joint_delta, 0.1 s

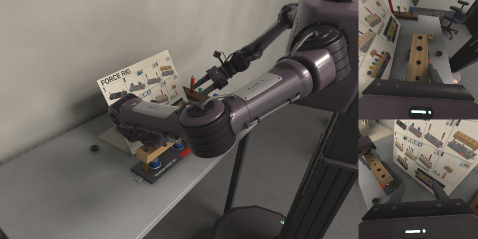R joints 52 75 -95 133 3 -30 -113, 439 -119 158, 67 47 -58, 57 -82 0, 70. L joints 61 51 -81 78 -65 38 -171, 458 156 99, -22 -77 -60, -96 28 0, 50. Torso joints 782. Base. Camera 165 864 684, 28 -78 -55, -93 -37 5

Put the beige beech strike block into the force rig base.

L496496497493503501495490 B500500500
